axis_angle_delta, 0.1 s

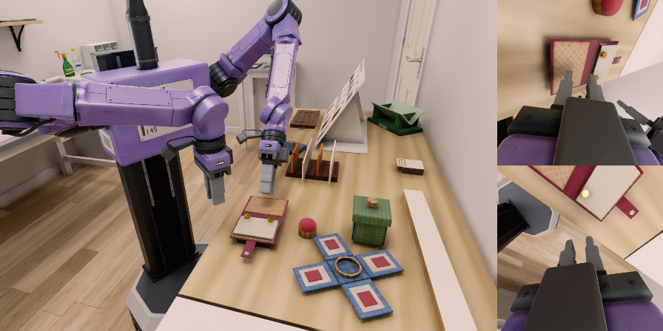R 447 -66 912, -1 0 -100, 98 -20 -1, 21. L 462 84 868, 34 -53 -78, 41 -66 63, 26. Base. Camera 961 -382 1303, -68 56 -47, 65 75 -5

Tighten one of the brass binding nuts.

right position: 1.8 3.4 -1.5; rotation: 0.02 -0.03 1.00 18.5
left position: 0.0 0.0 0.0; rotation: 0.44 0.84 0.32 0.1
base: 0.0 0.0 0.0
